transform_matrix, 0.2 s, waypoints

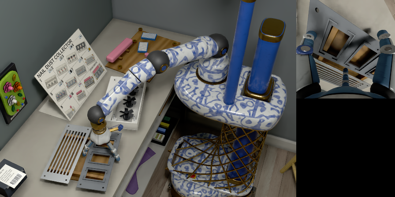R 406 508 47, 3 -10 -99, -22 97 -10, 142, tips 0 -84 146, 76 44 144, -76 44 144. Base. Camera -214 1438 1462, 28 -65 -71, -92 -38 -1
matrix: -0.975 -0.221 0.031 0.406 -0.223 0.970 -0.097 0.508 -0.008 -0.101 -0.995 0.047; gripper: 0.142; thumb: 0.000 -0.084 0.146; index: 0.076 0.044 0.144; middle: -0.076 0.044 0.144
base: 0.000 0.000 0.000

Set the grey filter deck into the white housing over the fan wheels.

matrix: -0.975 -0.221 0.031 0.406 -0.223 0.970 -0.096 0.508 -0.009 -0.100 -0.995 0.046; thumb: 0.000 -0.083 0.146
